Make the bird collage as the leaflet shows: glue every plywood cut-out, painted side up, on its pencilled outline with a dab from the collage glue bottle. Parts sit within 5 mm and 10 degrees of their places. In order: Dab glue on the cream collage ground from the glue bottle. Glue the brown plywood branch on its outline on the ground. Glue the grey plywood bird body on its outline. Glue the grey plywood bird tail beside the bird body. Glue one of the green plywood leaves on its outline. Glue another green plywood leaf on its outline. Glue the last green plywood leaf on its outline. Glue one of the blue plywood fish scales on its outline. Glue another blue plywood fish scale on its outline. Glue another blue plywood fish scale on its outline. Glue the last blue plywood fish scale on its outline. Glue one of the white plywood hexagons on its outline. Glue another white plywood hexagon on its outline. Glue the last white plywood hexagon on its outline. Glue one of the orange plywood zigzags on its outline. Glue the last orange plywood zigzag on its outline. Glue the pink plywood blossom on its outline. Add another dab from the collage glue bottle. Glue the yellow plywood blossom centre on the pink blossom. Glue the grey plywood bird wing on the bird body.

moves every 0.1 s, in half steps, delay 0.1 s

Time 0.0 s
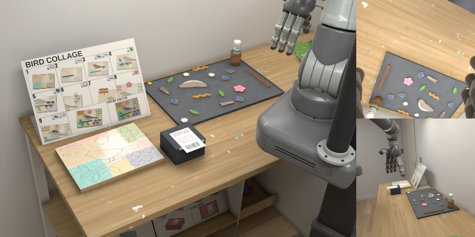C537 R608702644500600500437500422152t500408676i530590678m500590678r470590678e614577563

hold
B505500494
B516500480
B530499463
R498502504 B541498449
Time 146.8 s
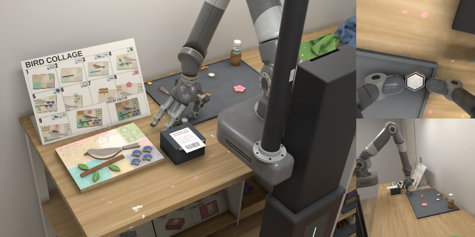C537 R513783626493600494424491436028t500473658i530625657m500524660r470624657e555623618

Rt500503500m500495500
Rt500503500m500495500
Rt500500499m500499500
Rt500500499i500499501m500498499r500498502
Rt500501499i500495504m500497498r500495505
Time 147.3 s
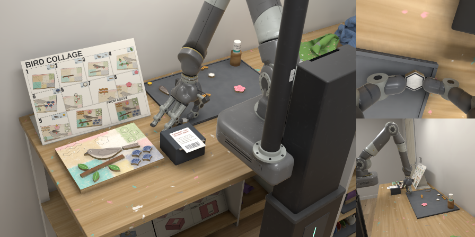C537 R513783626493600494424491436022t500475658i530625657m500520660r470624657e555623618

Rt500503499i500493506m500496498r500493506
R500494500i500493506r500492506
R500484500i500492506r500493506
R497472499i500494504r500492506
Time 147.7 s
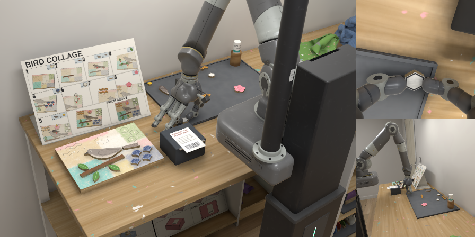C537 R513782626493600494424490436021t500475657i530618663m500519659r470617664e556623618

R493462497500502500500i500497502m500496499r500492505
R479458489500504500500i500496503r500498501
R460464480500506500500i500494504
R441476473500506500500i500495503
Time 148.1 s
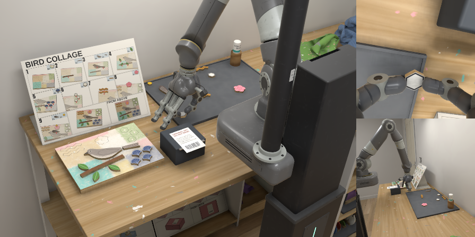C537 R510774624492600494423490437021t500475657i530612667m500519660r470606672e559618613

R427490465500506500500
R414498459500506500500i500498501
R404500456500508500500
R404500456498508501500
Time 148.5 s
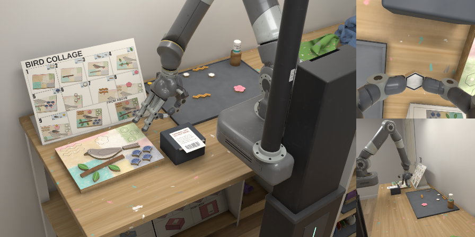C537 R492772616492600495419491442021t500475658i530607670m500519660r470608670e549618608

R412500456498508501500
R422502461500506500500
R435506467500504500500
R450512477501504502500
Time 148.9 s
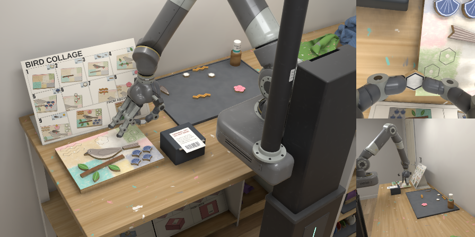C537 R473772607493600495416491446021t500475657i530607670m500519660r470608670e535621604

R468518487501504502500
R483516492
hold
hold
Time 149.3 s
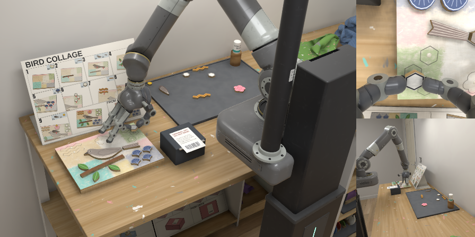C537 R467775604492600495415491448021t500475657i530607670m500519660r470608670e528625602

hold
hold
R502512499498502501500
R504520500
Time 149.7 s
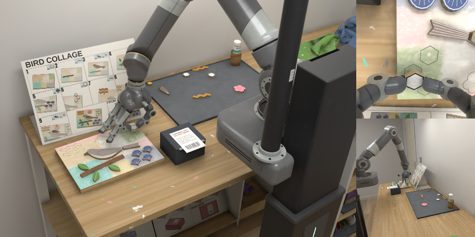C537 R467775604492600495415490448021t500475657i530607670m500519660r470608670e528625602

R503518501500502500500
R500512500
hold
hold
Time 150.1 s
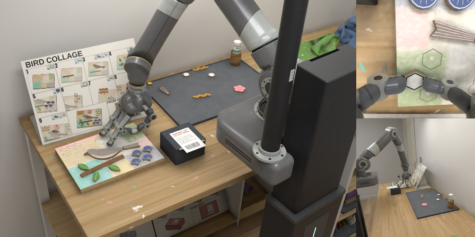C537 R467779604491600495414490449021t500475658i530607670m500519660r470608670e527627603

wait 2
R500502500t500501500m500498499r500503498
Rt500501500m500499500r500501500
Rt500498500m500502500
Rt500497500m500503500
Rt500496500m500504500r500499500
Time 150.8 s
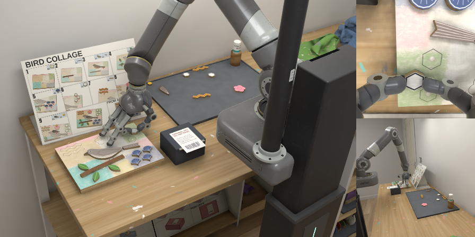C537 R468779604491600495414490449022t500474658i530607670m500520660r470608670e527627603

R500502500r500498502
Rt500499500i500508495m500503500r500507495
R500500500t500501500i500509494
R500488500t500498500i500511492m500505500r500512491
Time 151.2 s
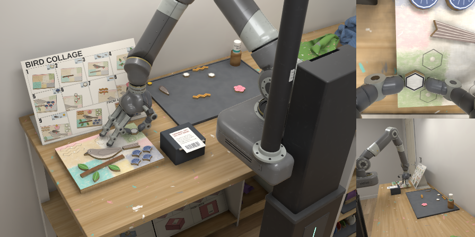C537 R468779604492600495414490449028t500472657i530610668m500523660r470609669e526627603

R501464502500502500500i500510492r500511492
R516448511500504500500i500508493r500509493
R541442529500506500500i500506495r500506495
R570454549500508500500i500504497
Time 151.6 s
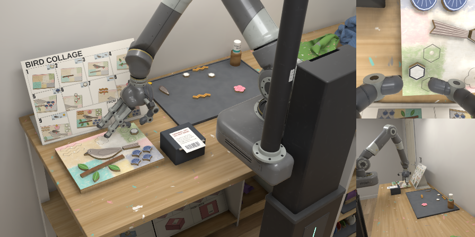C537 R470771606491600496413490451034t500470657i530621660m500528660r470622660e531623601

R591478564500510500500r500502498
R603496572499510498500i500501499
R607500575499510498500r500501499
R604500577499510498500r500503497
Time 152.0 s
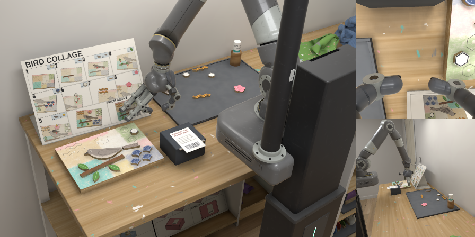C537 R491766620491600496410490457035t500470657i530624658m500528660r470622659e547616605

R600500582500512500500i500504497
R594502588500512500500r500503497
R588500594499510498500i500504497r500503497
R580500599499510498500i500501499
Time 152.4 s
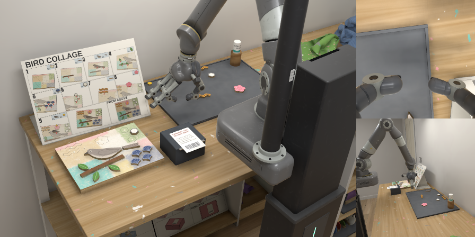C537 R513767639490599497407490465035t500470657i530625657m500528660r470622659e563615611

R572500606502510499500
R565502610502512499500
R557500615500512500500i500502498
R550500619500510500500
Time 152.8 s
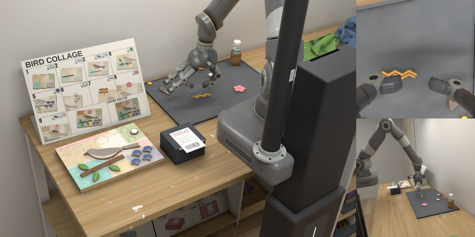C537 R528767663490599497404490473035t500470657i530623659m500528660r470622659e575619619

R544500621502510499500
R538500620502510499500
R535500617502510499500
R533508607502510499500
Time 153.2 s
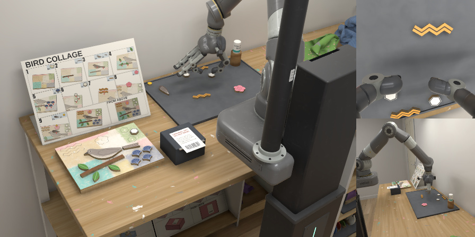C537 R538766691490599497402490480035t500470657i530623659m500528660r470622659e581630628

R527518589502508499500
R517528562502506499500
R509536534503506501500
R503530512503504501500
